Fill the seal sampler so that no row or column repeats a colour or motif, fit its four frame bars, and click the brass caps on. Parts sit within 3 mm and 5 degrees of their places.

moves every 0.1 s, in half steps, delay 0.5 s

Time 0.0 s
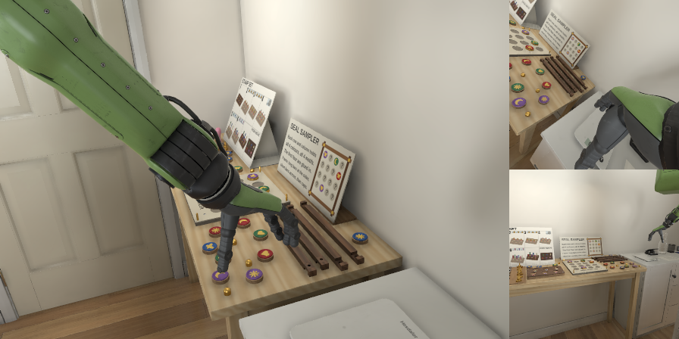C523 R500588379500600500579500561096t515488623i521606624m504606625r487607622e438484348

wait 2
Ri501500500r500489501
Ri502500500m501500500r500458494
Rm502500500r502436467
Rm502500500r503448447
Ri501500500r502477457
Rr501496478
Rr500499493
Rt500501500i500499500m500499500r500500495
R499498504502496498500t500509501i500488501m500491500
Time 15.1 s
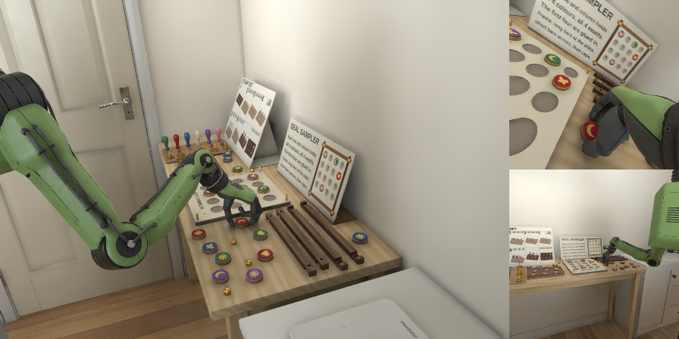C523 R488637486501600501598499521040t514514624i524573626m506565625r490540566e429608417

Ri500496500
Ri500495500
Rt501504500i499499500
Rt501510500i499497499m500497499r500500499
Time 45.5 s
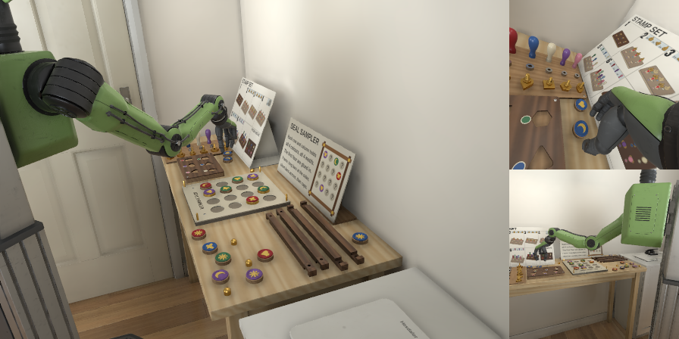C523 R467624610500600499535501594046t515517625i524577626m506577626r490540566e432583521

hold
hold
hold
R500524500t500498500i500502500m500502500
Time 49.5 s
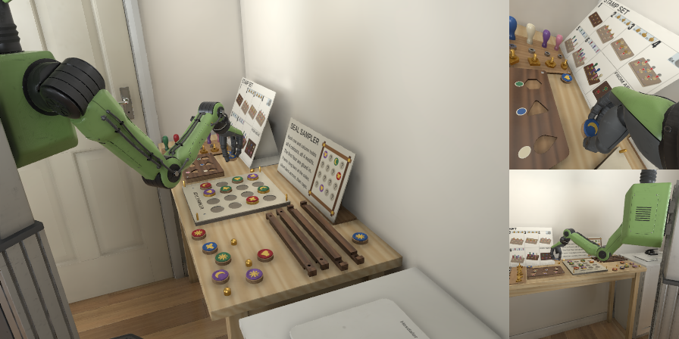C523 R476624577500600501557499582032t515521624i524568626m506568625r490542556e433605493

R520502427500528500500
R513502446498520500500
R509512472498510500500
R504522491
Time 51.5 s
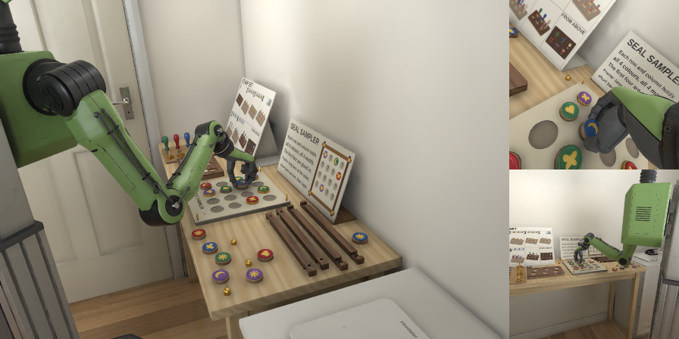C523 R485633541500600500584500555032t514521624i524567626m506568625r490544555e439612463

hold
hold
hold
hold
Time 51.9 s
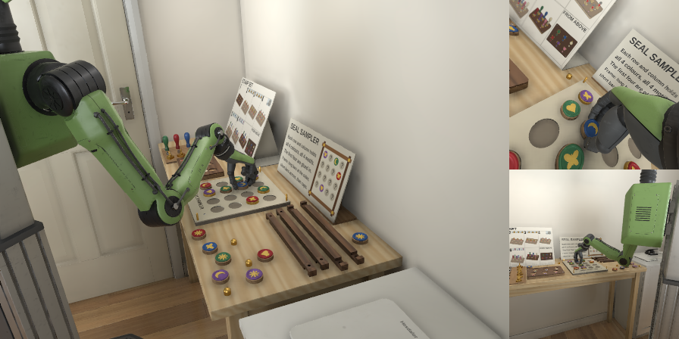C523 R485634541500600500584500555032t514521624i524567626m506568625r490544555e439612463

R498500500
hold
hold
hold
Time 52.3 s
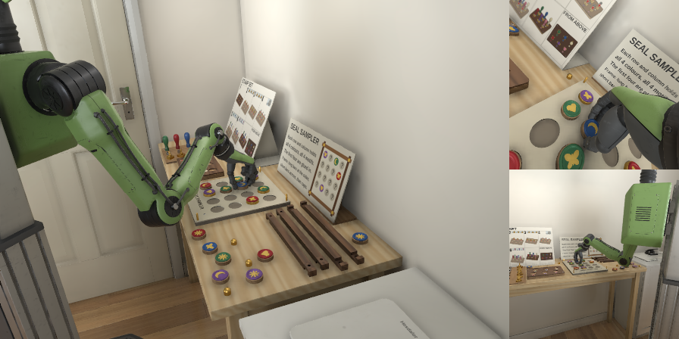C523 R485634541500600500583500555032t514521625i524568626m506568625r490544555e439612463

Rt501508499i499495499m500497499
Rt499500500i500499500m500499500
Rt500499500i500502500m500502500
Rt500498500i500503500m500503500
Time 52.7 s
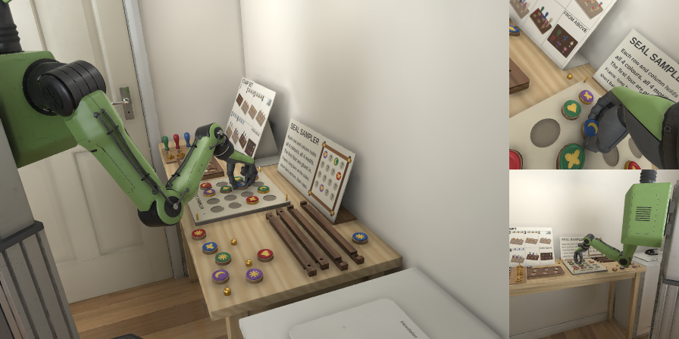C523 R485634541500600501583500555032t514521625i524568626m506568625r490544555e439612463

Rt500497500i500504500m500504500
Rt501494500i500510500m500507500r500499502
Ri500508500r500499505
Rt501497499r500499506
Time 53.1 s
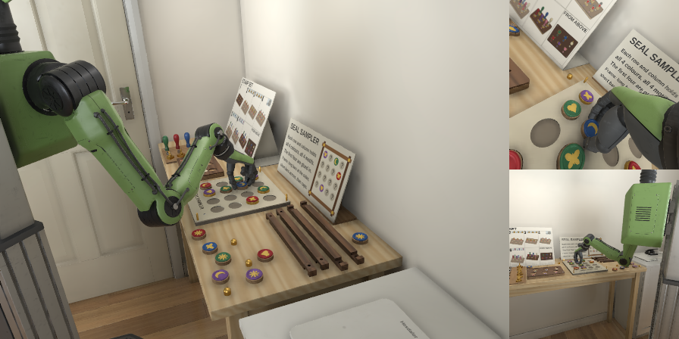C523 R485634541500600501583500555034t514519625i524568626m506569625r490544555e439612463

Rr500499505
Ri499499500r500499505
R500490500r500498504
R500472500500502500500r500499503
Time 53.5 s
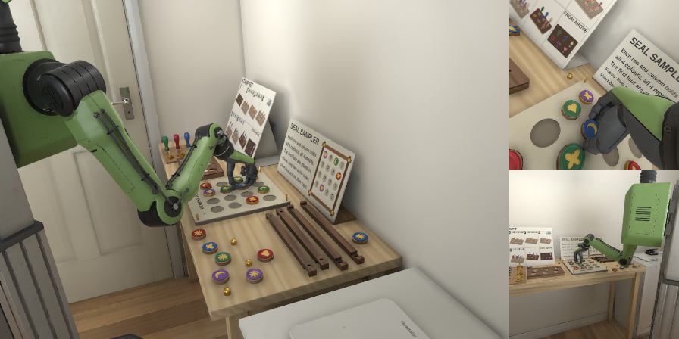C523 R485634541500600501583500555044t514516625i524575626m506575625r490543556e439612463

R500458500500504500500t501500501
R500456500500504500500t500502501r500500501
R500468500
R500484500500502500500
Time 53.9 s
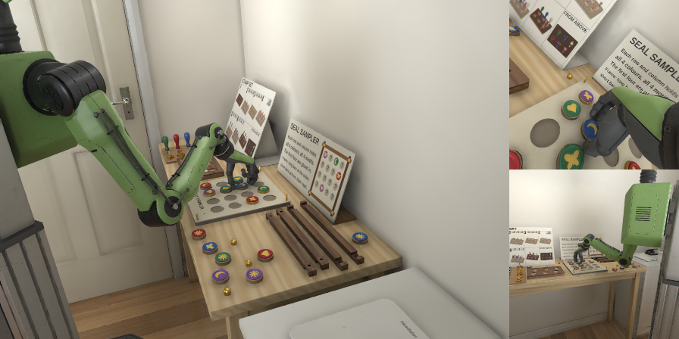C523 R485634541500600500583500555047t514515624i524578626m506577625r490541564e439612463

hold
hold
hold
B500500505
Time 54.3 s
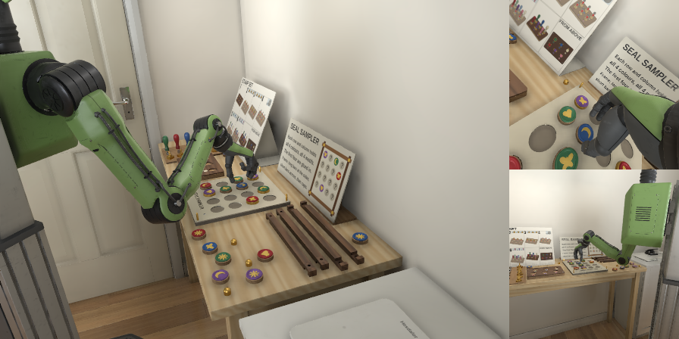C523 R485625541500600501585500553047t515515625i523577626m506577625r490540566e441610466

B500500514
B500500524
R498500502 B500500534
B500500543
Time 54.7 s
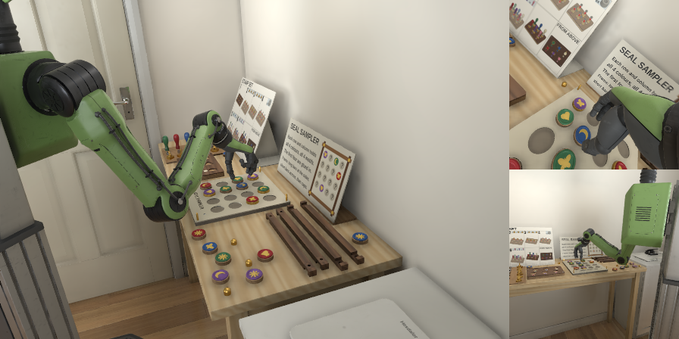C523 R485624541500600501585500552046t515516625i523577626m506577625r490540566e441610466

B500500551
B500500558
R498500502 B500500564
R498500502500498500500 B500500570
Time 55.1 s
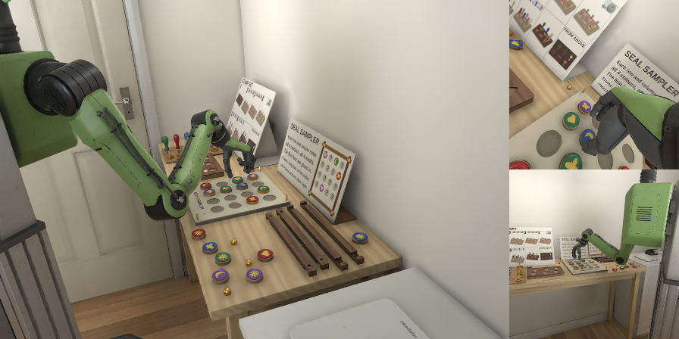C523 R481624547500600501582500557046t515516625i523577626m506577625r490540566e441610471

B500500574
B501500577
B501500579
B500500580
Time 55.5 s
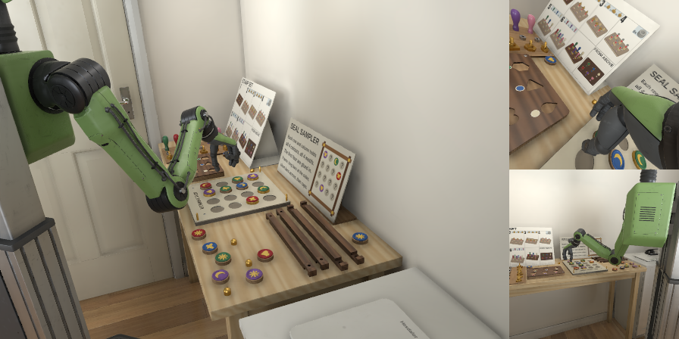C523 R465624566500600501572500569046t515516625i523577626m506577625r490540566e438610485

B500500579
B500500577
B500500574
B501500571
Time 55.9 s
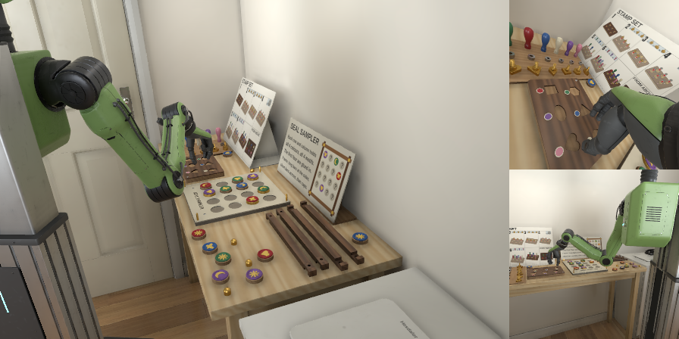C523 R438624587500600500554500584046t515516625i523577626m506577625r490540566e430610503

B501500565
B500500558
B500500550
R502500498 B500500542
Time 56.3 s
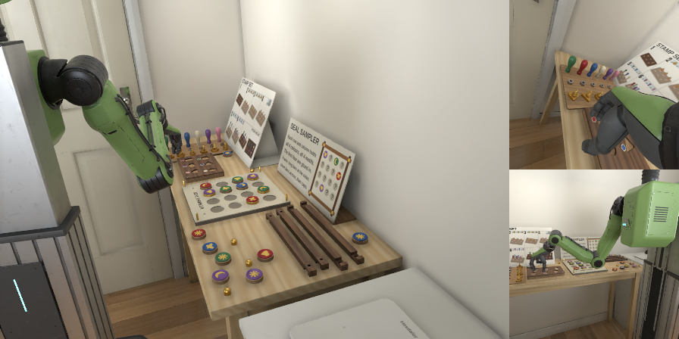C523 R406624602500600500532500595046t515516625i523577626m506577625r490540566e418610518

B500500533
B500500524
R502500500500500500500 B501500514
R502500500500502500500
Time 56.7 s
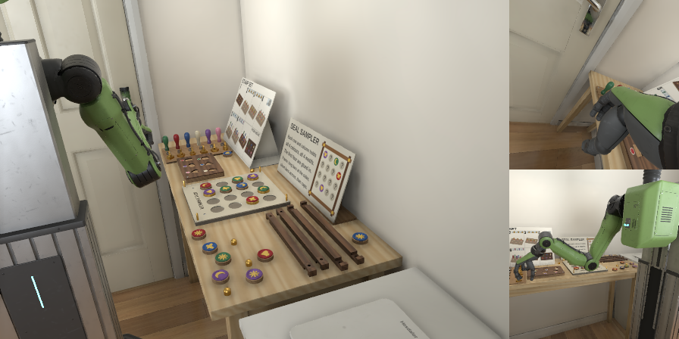C523 R378624609500600500514500599046t515516625i523577626m506577625r490540566e407610528

hold
hold
hold
R504478501500504500500
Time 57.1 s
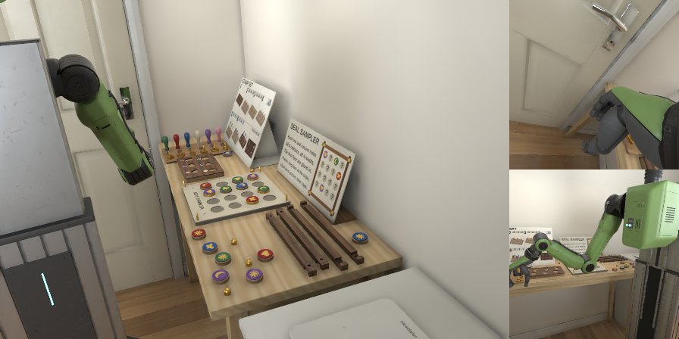C523 R365625609500600500504500600046t515516625i523577626m506577625r490540566e402610531

R515460501500510500500
R534462505500520500500
R553474508500530500500
R563486510500534500500
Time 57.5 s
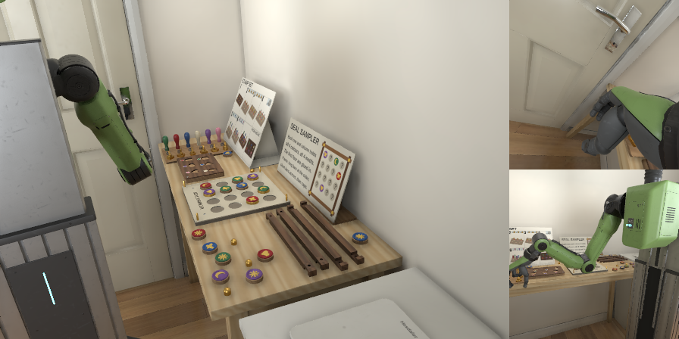C523 R365625610500600500505500600046t515516625i523577626m506577625r490540566e402610531

R565494509500536500500
R565498509500536498500
R563498510500536498500
R562500512500536498500
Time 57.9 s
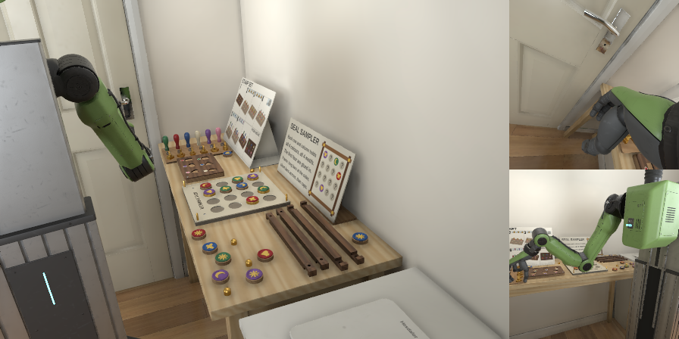C523 R370618610500600500516500599046t515516625i523577626m506577625r490540566e406607536

R560500514500536498500
R559500517500536498500
R559498519500536498500
R559498521500536498500
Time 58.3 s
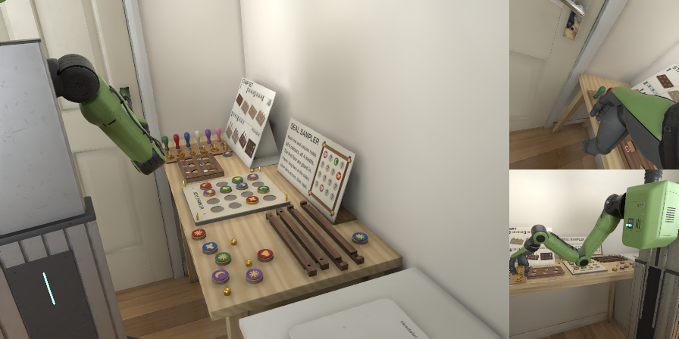C523 R384617613500600500542500591046t515516625i523577626m506577625r490540566e415603539

R560498522500536500500
R562500526500536498500
R565500530500536500500
R568498533502536500500
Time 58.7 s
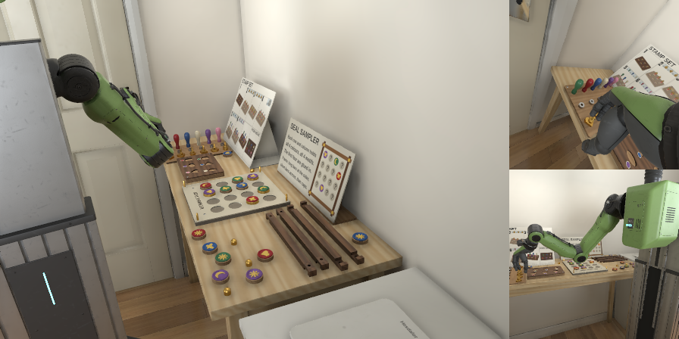C523 R397617616500600500565500576046t515516625i523577626m506577625r490540566e420599542

R572498534502536500500
R581500535500536500500
R587502535500536500500
R589502527502534500500
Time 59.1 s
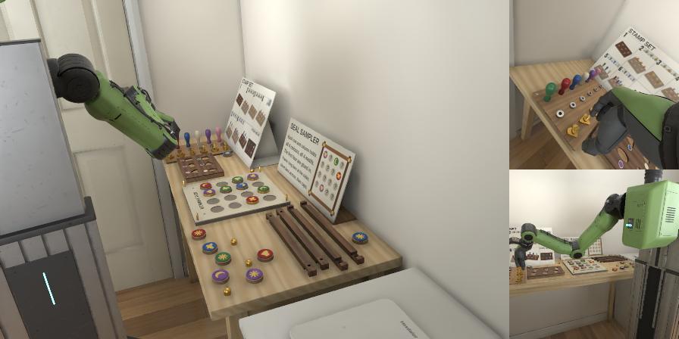C523 R410617622500600499584500555046t515516625i523577626m506577625r490540566e422593548

R586506513502534500500
R580510500502536500500
R570510492502536500500
R564512485500534498500
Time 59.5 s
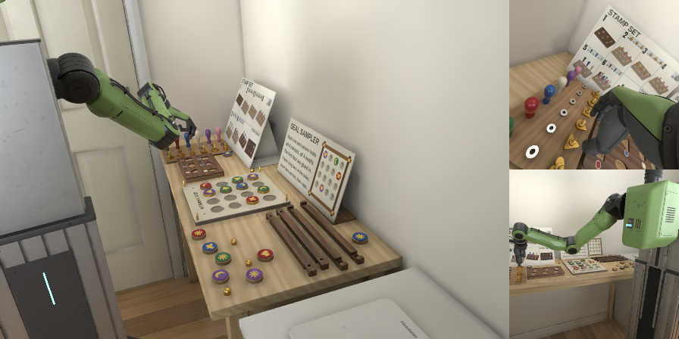C523 R426617630500600499595500530046t515516625i523577626m506577625r490540566e423586555

R563514481500534498500
R569514480500536498500
R573516477500534500500
R565514480500526500500
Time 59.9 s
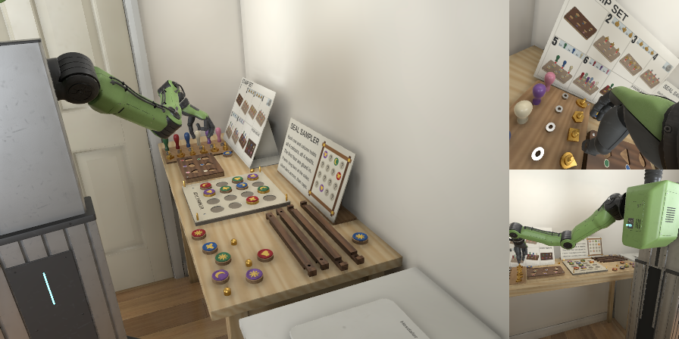C523 R444619633499600500600501503046t515516625i523577626m506577625r490540566e425579559

R554512483502516498500
R530514488
R509514496500500500500
R500512500500498500500
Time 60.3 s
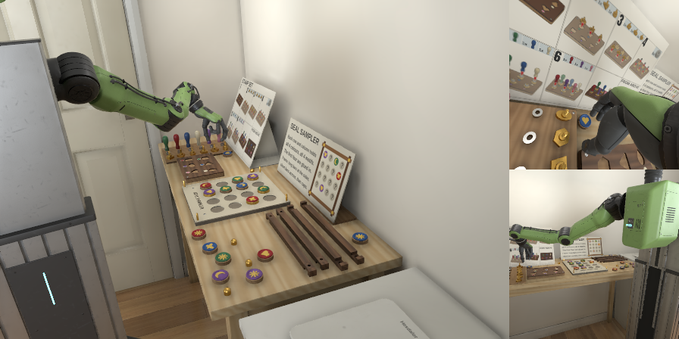C523 R459622629499600500597500476046t515516625i523577626m506577625r490540566e427574561

R498508500
R498506498500498500500
hold
hold
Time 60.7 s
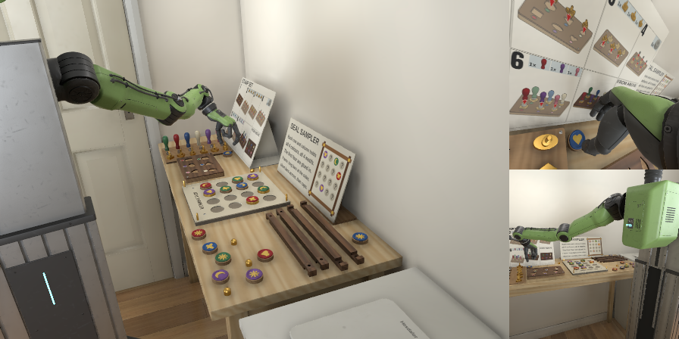C523 R469625626500600500594500466046t515516625i523577626m506577625r490540566e428572562

R500500500
hold
hold
R495508505502494498500
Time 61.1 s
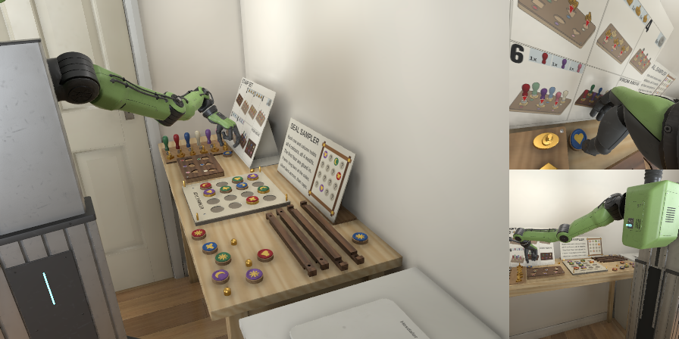C523 R469627626500600500595500468046t515516625i523577626m506577625r490540566e428572562

R487520509504488497500
R486530509504484497500
R489536508504482497500
R495538503502486498500
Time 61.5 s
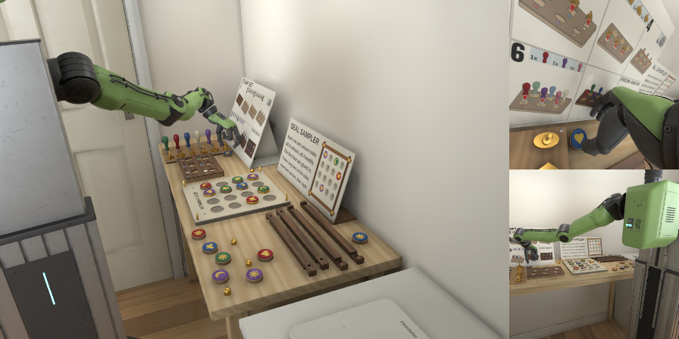C523 R469627626500600500595500468046t515516625i523577626m506577625r490540566e428572562

R498532500502490500500
R498518502502494500500
R498506500
hold
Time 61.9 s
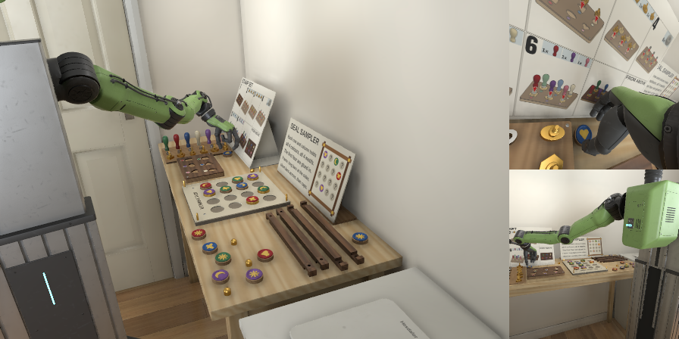C523 R466632628502600502597499477046t515516625i523577626m506577625r490540566e427577559

hold
Rt500505500i501494500m501495500
hold
Ri500494500m500495500
